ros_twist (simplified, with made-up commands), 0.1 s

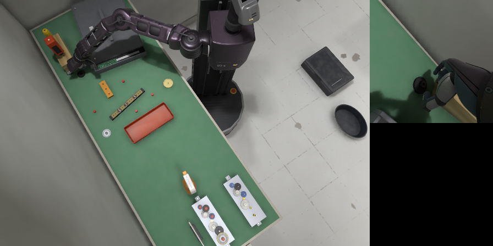R -2 -751 884, -16 -8 -99, 44 -90 0, 31, tips 13 10 91, 13 70 91, 5 36 62, -8 34 55, -18 33 50. Base. Camera 665 -222 2234, -25 1 -97, 6 100 0

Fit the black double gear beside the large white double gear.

twist: {linear: {x: 0.010, y: 0.000, z: 0.000}, angular: {x: 0.00, y: 0.00, z: 0.00}}
gripper: {position: 0.031}
thumb: {thumb_x: 0.000, thumb_y: 0.000, thumb_z: 0.000}
index: {index_x: 0.000, index_y: 0.000, index_z: 0.000}
middle: {middle_x: 0.000, middle_y: 0.000, middle_z: 0.000}
ring: {ring_x: 0.000, ring_y: 0.000, ring_z: 0.000}
little: {little_x: 0.000, little_y: 0.000, little_z: 0.000}
cmd_vel: {linear: {x: 0.000, y: 0.000}, angular: {z: 0.00}}
